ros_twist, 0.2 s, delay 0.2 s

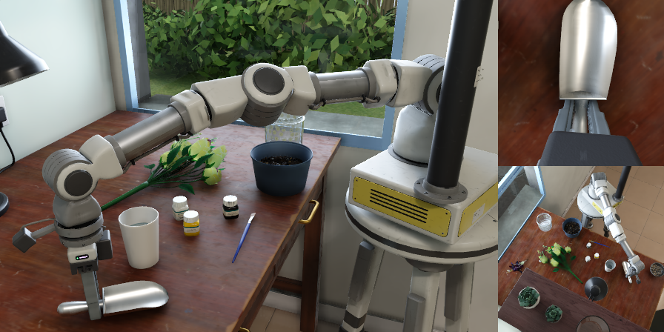R 248 653 19, 0 0 -100, -88 48 0, 17. Camera -382 910 567, 65 -64 -42, -70 -71 -1

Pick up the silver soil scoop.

twist: {linear: {x: 0.004, y: -0.114, z: 0.174}, angular: {x: 0.05, y: 0.28, z: -1.01}}
gripper: {position: 0.000}
